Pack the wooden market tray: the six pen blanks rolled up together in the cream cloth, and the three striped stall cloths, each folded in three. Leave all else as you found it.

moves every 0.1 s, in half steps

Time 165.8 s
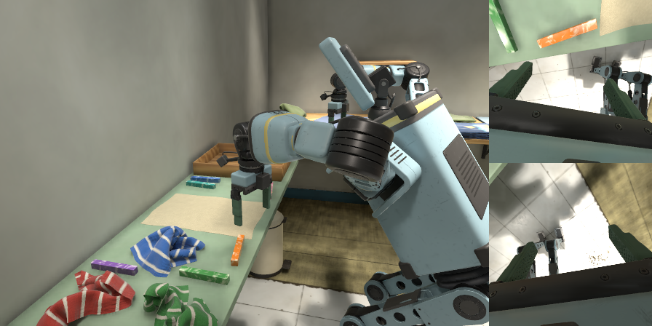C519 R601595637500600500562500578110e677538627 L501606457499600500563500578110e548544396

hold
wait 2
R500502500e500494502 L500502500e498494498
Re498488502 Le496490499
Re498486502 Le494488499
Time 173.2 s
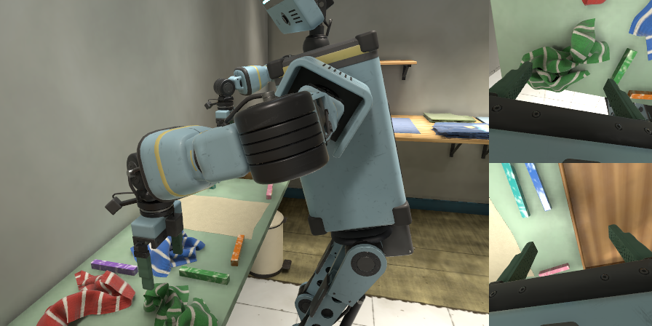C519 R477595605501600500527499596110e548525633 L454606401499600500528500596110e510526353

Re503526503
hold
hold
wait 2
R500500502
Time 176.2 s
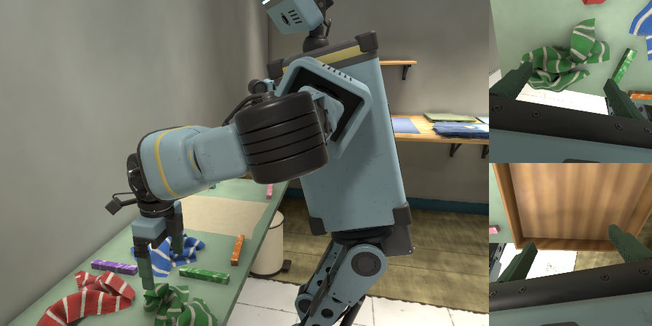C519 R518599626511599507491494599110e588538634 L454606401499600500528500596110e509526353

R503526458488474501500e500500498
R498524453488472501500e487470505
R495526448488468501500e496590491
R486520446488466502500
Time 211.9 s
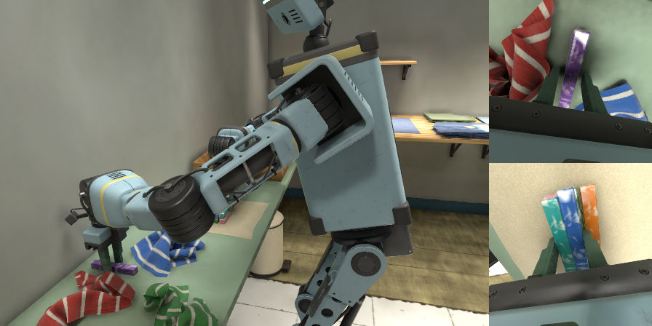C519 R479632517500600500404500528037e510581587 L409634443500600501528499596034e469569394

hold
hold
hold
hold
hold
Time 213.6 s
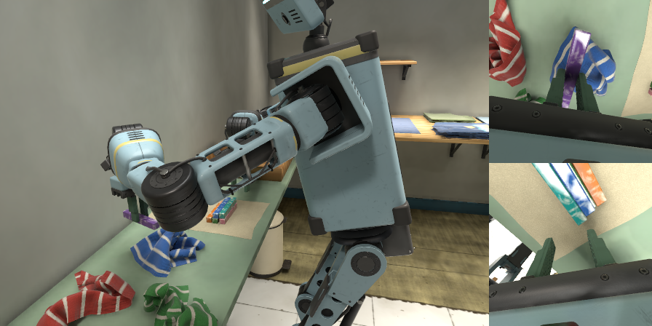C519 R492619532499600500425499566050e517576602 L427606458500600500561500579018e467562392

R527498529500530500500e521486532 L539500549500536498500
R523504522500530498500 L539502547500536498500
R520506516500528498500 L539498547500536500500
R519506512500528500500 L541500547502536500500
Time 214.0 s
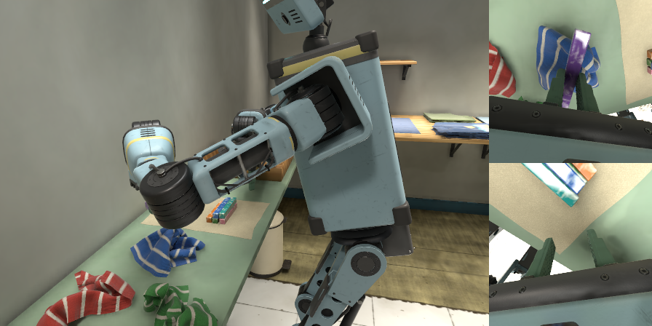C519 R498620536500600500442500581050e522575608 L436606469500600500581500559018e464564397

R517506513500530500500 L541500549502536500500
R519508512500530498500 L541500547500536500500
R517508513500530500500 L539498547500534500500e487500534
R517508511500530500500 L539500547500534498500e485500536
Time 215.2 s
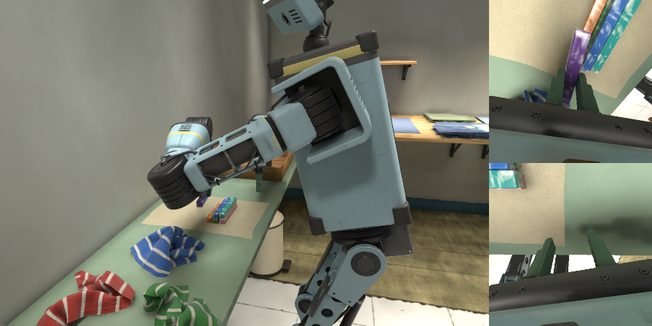C519 R509625544500600500507500600050e538581614 L464613507501600500599499484018e459570429

R517506513500530500500 L539530569500526500500
R517506511500530500500 L534536564500520500500
R514506509500522500500 L519536541500512500500
R509504506500514500500 L508532517
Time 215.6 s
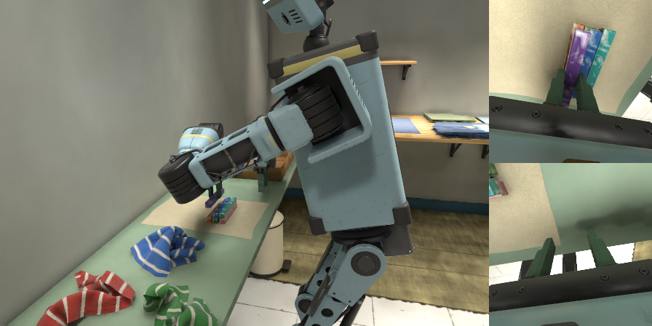C519 R513626546500600500526500597050e543582616 L470621519501600499596499471018e461573443

R504502501500508500500 L501520504
hold
hold
hold
L500506500
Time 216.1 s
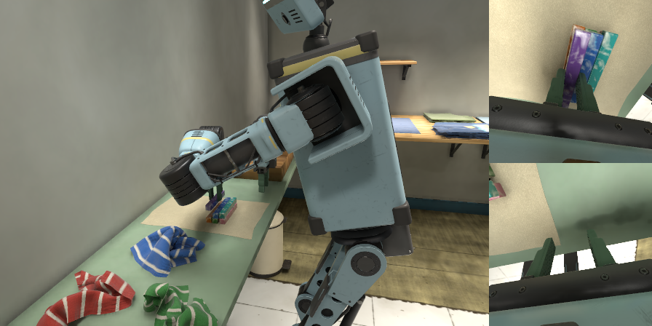C519 R513627546500600500528500596050e544583616 L470623519501600499596499471018e462574443

L500512500
L500516500
L500514500
L500508500
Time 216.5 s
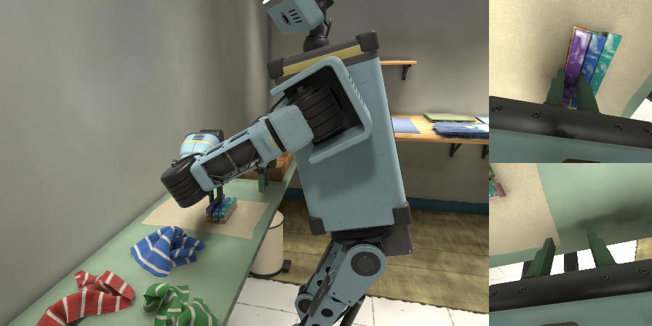C519 R513627546500600500528500596050e544583616 L470626519501600499596499471018e463576443

hold
hold
L502500500500500500510
hold
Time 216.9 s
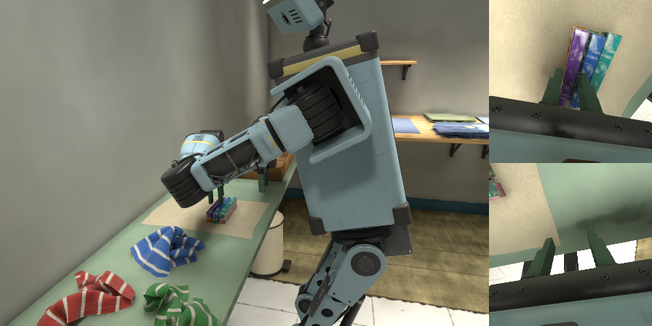C519 R513627546500600500528500596050e544583616 L470626519501600499596499471028e463576443

L500500500
hold
hold
hold
R500500498500500500486 L500482500500500500508
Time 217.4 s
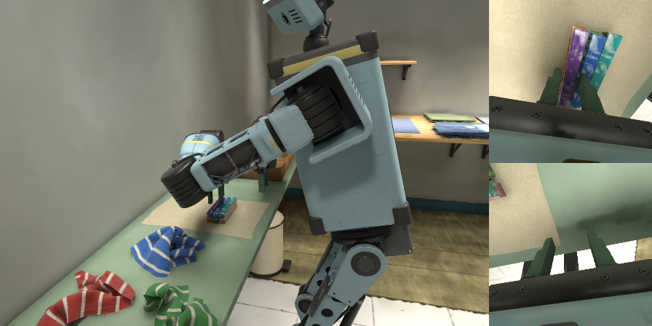C519 R513627546500600500528500596050e544583616 L470626519501600499596499471028e463576443

R501502494 L501464496500498500500
R500504490 L505468487500486500500
R499506486 L511482475500474500500
R499504486 L516492468500468500500
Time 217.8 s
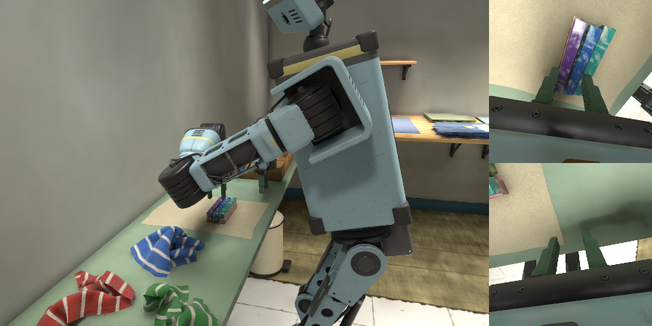C519 R513628544500600501528500596036e542584614 L472620515501600500599499484036e462575440

R499504486 L517498466500466500500e499506467
R499504486e488502492 L517500466500464500500e495496466
R499504486 L515500464500466500500e493490467
R497504486 L517500464500466500500e499498467
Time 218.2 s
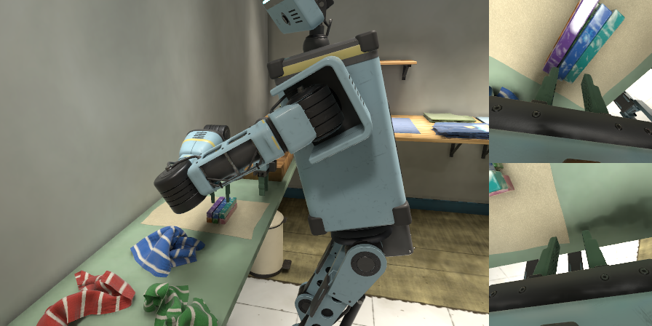C519 R513628541500600501528499596036e540585612 L476620507500600500599500511036e461574433

R499506486 L517500466500466500500e505508468
R499504486 L517500466500464500500e507510468
R501504485 L517502464500464498500e501500467
R501506487 L517500464500466498500e495490468
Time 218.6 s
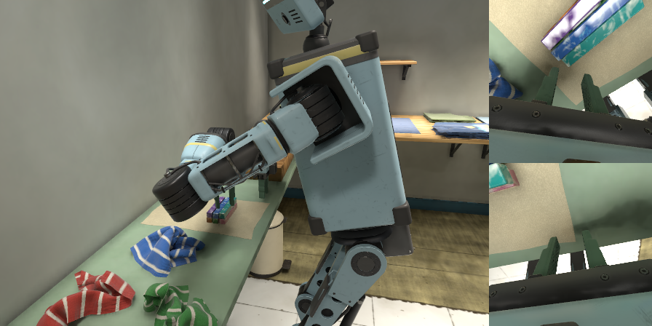C519 R513629538500600501528500596036e538587609 L480620499501600501593499538036e462576426

R499504488 L517498466500466500500e500494469
R499504486 L518502470500466500500
R499506486 L521506473500466500500
R499506488 L524510477500466500500
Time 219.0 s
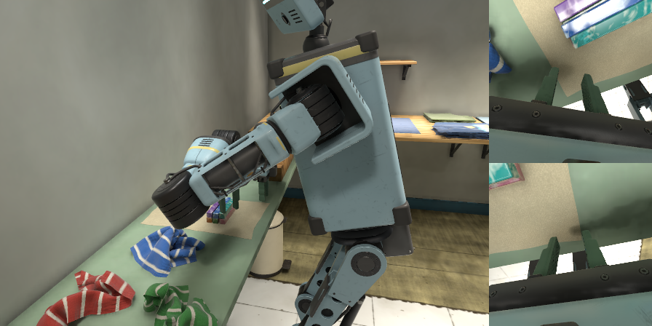C519 R512631535500600501528499596036e537589607 L484621493500600501580499561036e463577419

R500506490 L525514482500466498500
R500506490 L525516484500464498500
R500508490 L527516484500464500500e508510490
R500510492 L527516484498466500500e500498492
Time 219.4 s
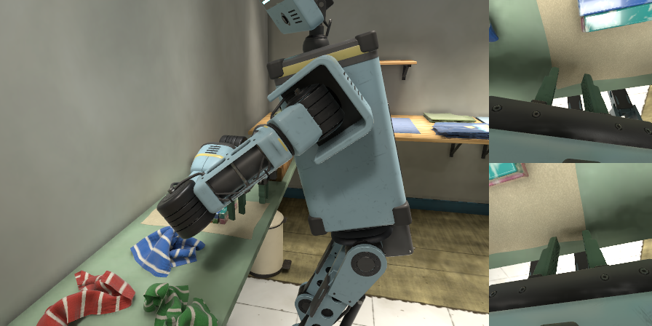C519 R512632533500600501528499596036e536591605 L490624489500600501560499580036e466581416

R501510494 L527514484500466500500e506504491
R499510496 L525514484500466500500
R502514498 L527518484500466500500
R502514498 L524522487500468500500
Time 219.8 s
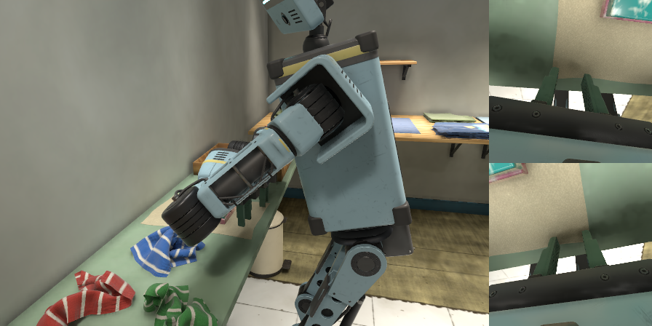C519 R513635532500600501528499596036e536592604 L496628486500600501537499593036e469583414

R502512500 L522530489500474500500
R502510500498500500500 L513536493500486500500
R500508500 L505536497
R500504500 L502520500
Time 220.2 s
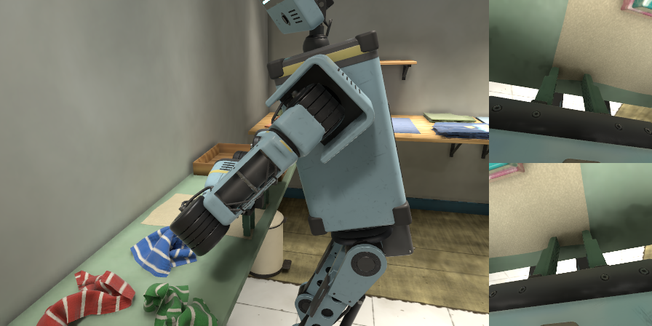C519 R513637532500600500528500596036e538592604 L498635484500600501528499596036e473588412

L502506500
hold
L500500500
hold
R500502500 L500502500
L500504500
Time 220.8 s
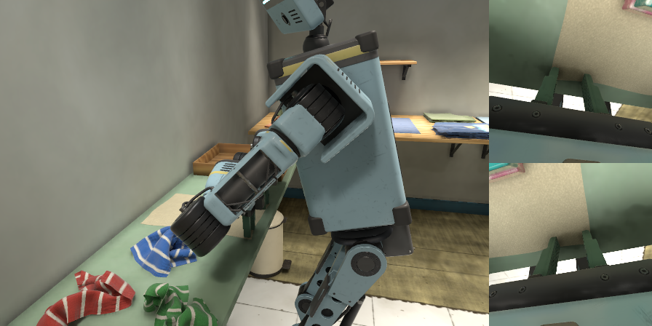C519 R513637532500600500528500596036e538592604 L498636484500600501529499596036e474588411

R500504500 L500504500
L500504500
L500504500
L498504500
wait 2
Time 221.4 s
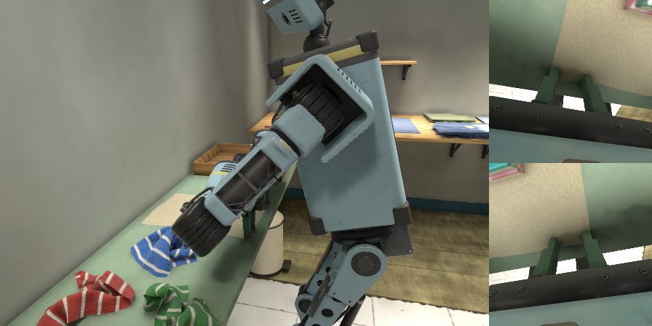C519 R513637532500600500528500596036e537592604 L498636484500600500529500596036e474588411

R500504498500500500490 L500504502500500500490
R499504494500500500490 L501504506500500500490
R498504492500500500490 L502504508502500500490
R496504493498500500490 L502504508502500500490
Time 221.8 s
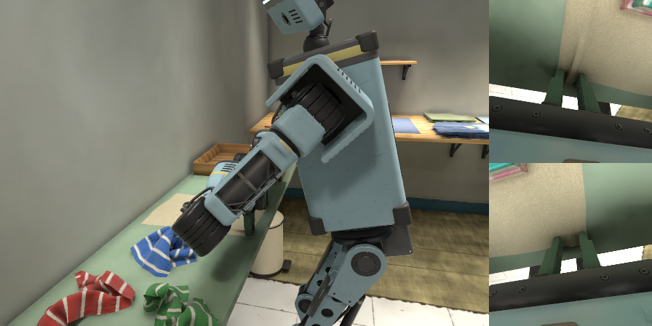C519 R513637531500600501528499596020e537593603 L498636485500600501529499596017e474589412

R496504491498500500490 L502502510500500500490
R498504490500500500492 L502502510500500500492
R498504490500500500492 L502504510500500500495
R496502491 L502504508
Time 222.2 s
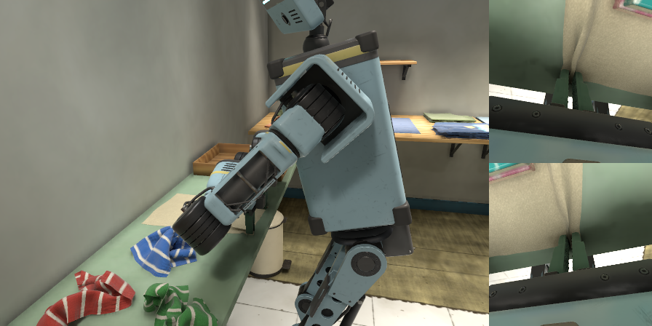C519 R512637529500600501527499596007e536594601 L499636487500600500529500596008e474589415

R496504493498502500495 L501504506
L501504504
R500504500500500500500
hold
L500502500
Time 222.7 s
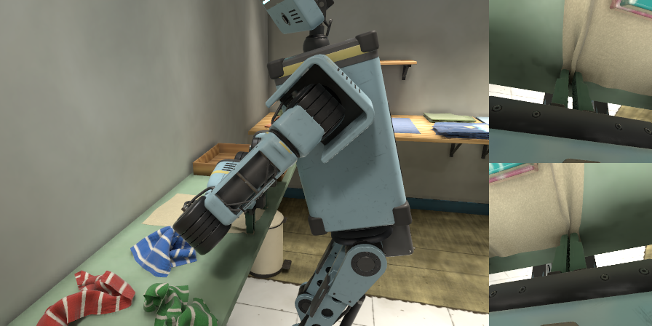C519 R512637528500600500528500596002e535594600 L499636488500600500529500596008e474590415

hold
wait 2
R498494500499500496500 L498492500500498498500
R495482503496500493500 L494482501499498494500
R489472504496500491500e477476509 L490470502498500490500
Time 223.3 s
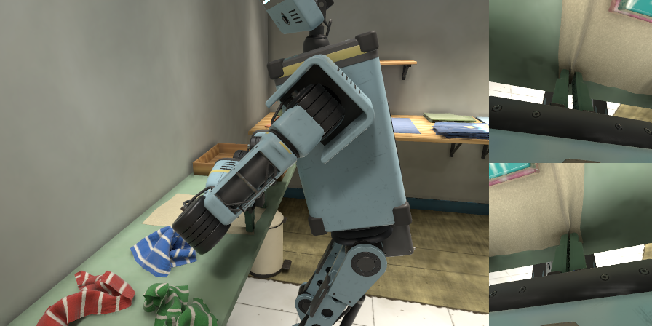C519 R511635528503600499528500596002e534593601 L499634488502600500528499596007e473589416

R487466505495500487500e464462514 L486464503495500487500
R485464505495500485500e460456513 L482464504495500485500e473468508
R481466506496500482500e462458512 L478466505494500483500e467458509
R475470507496500480500e469466507 L475468507494500483500e473466508
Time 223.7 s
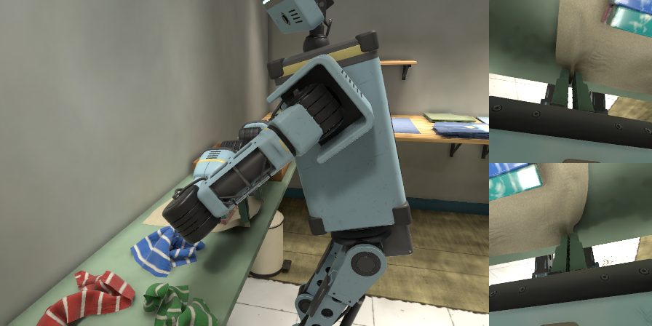C519 R508628530513599496528500596002e526584603 L495626489513599496528500596007e468583417

R473472508494498481500e471466506 L473470508494500481500e481476508
R473474508494498481500e471462506 L471474508493500479500e479470508
R471476508494500481500e476470501 L471476508493500479500e475462509
R477480507495500485500 L475482507494500483500e483472508
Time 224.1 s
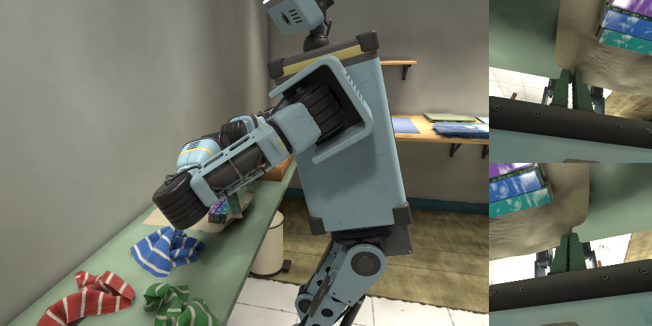C519 R501622531528596491528500596002e520577604 L489620491528596492528500596007e463576419

R485488505498500488500 L483488506498500488500
R492494502499500494500
hold
R500500500 L500500500
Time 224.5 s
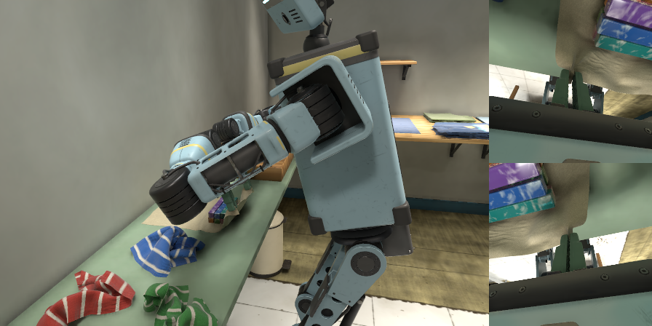C519 R499620532533594490528501596002e519576604 L486618491533594491528499596007e462574420

hold
L498500500
R493500504499500494500 L492498502499500494500
R483498506498500488500e485484499 L482498504496500489500
R473496508494500483500e477474499 L473496506495500485500
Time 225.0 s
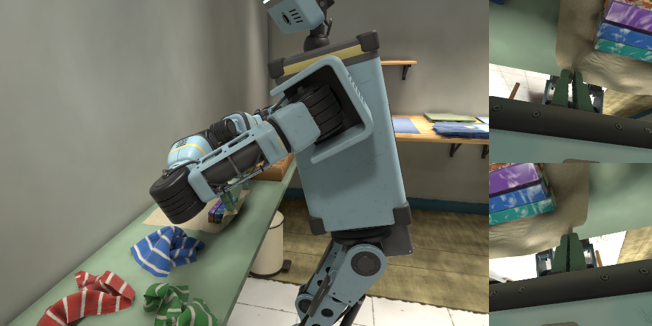C519 R498620533537592489528500596002e518575604 L484618492537592490528500596007e462574421

R468496511493500479500e478480492 L467496507494500481500e489484517
R466496511493500479500e481490486 L465498509493500477500e484474522
R466498511493500479500e476486483 L465500509493500477500e487480525
R467504509495500477500e472480482 L467504509493500479500e490486529
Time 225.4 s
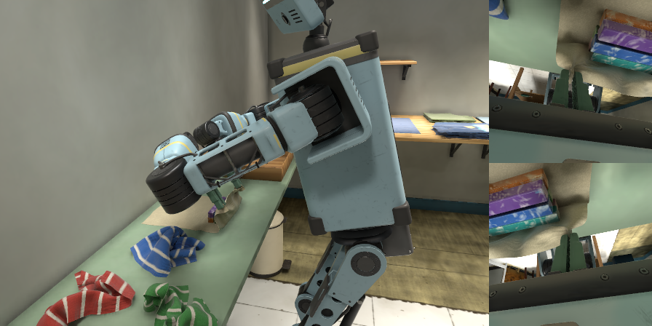C519 R490619535551584484528501596002e513571601 L477617494552584485528500596007e459570426

R467508509495498477500e468480476 L467506509493500479500e491482533
R467510509493498479500e469482472 L467510509493500477500e492480539
R467512509493500479500e471482467 L467512509493500477500e495484544
R469516509495500478500e469488462 L467516509493500479500e500496547
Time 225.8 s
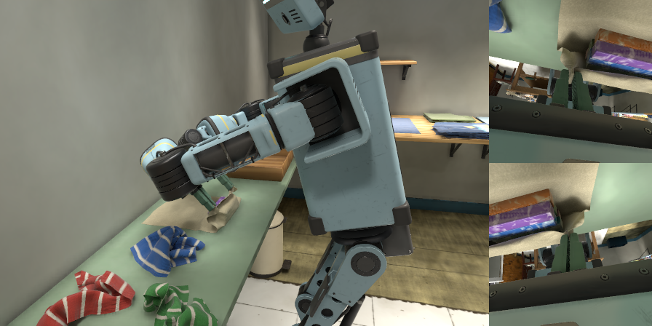C519 R483621537566573481528500596002e506567595 L470619496566573481528500596007e458566434

R471520508495500478500e472498457 L471520508494500481500e503500551
R473524508494500481500e473504451 L473524508494500481500e504500556
R473522508494500483500e474500444 L471520508494500483500e511502561
R479518507497500486500e479502447 L477518507495500487500e514508554
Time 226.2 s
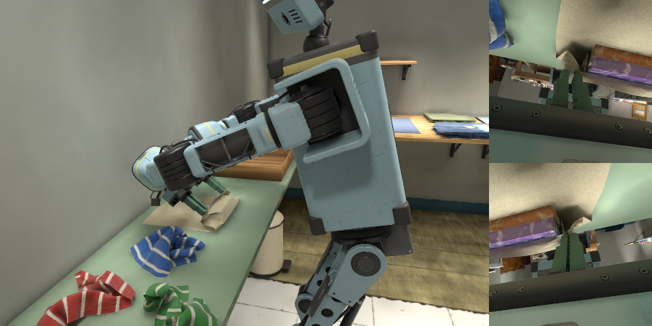C519 R477626539576561477528500596002e500567584 L463624498576561478528500596007e459567446

R484512503498500490500e485506460 L486514503496500491500e512508538
R494508501
L498502500
hold
